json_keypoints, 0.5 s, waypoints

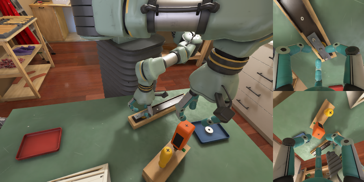R 611 -236 285, -3 0 -100, -99 -11 3, 46, tips 0 -31 147, 27 16 147, -27 16 147. L 388 -199 57, 0 0 -100, 98 -18 0, 41, tips 0 28 133, 25 -14 132, -25 -15 133. Base. Camera 677 -505 558, -56 50 -66, 64 77 4
{"right": {"points": [615.4, -235.7, 404.9, 644.3, -232.0, 283.9, 578.4, -239.1, 286.1], "thumb": [0.0, -31.1, 146.7], "index": [27.2, 15.8, 146.9], "middle": [-26.7, 15.7, 147.0]}, "left": {"points": [387.7, -198.9, 176.6, 417.6, -204.4, 56.6, 357.5, -193.7, 56.7], "thumb": [0.0, 28.2, 132.8], "index": [24.8, -14.3, 132.3], "middle": [-24.8, -14.5, 133.0]}, "base": [0.0, 0.0, 0.000]}

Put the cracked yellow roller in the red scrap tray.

{"right": {"points": [615.4, -235.7, 404.9, 644.6, -232.0, 283.9, 578.1, -239.1, 286.1], "thumb": [0.0, -31.3, 146.8], "index": [27.5, 16.1, 147.0], "middle": [-27.0, 16.0, 147.1]}, "left": {"points": [387.6, -198.8, 167.3, 413.8, -203.7, 47.3, 361.3, -194.3, 47.3], "thumb": [0.0, 23.7, 132.8], "index": [21.3, -12.2, 133.3], "middle": [-20.3, -11.5, 133.0]}, "base": [0.1, -0.1, 0.000]}
